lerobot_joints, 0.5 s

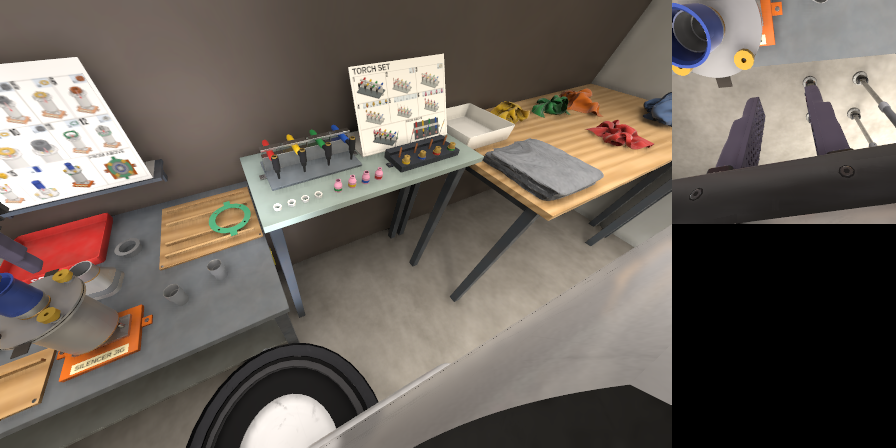R joints -95 108 68 98 68 109 162, 582 311 325, -1 -1 -100, 13 -99 1, 35. Torso joints 560. Base. Head -25 49. Camera 241 -33 609, 60 -28 -75, -42 -91 0
{"j1.pos": -94.5, "j2.pos": 107.6, "j3.pos": 67.7, "j4.pos": 97.8, "j5.pos": 67.9, "j6.pos": 108.8, "j7.pos": 161.8, "grip.pos": 32, "t1.pos": 560.3, "forward.pos": 0.0, "left.pos": 0.0, "turn_left.pos": 0.0, "pan.pos": -25.1, "tilt.pos": 48.6}

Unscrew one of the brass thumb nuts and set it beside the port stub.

{"j1.pos": -93.7, "j2.pos": 107.6, "j3.pos": 71.9, "j4.pos": 87.3, "j5.pos": 72.4, "j6.pos": 108.2, "j7.pos": 172.3, "grip.pos": 32, "t1.pos": 560.0, "forward.pos": -0.1, "left.pos": 0.0, "turn_left.pos": 0.0, "pan.pos": -25.1, "tilt.pos": 48.6}
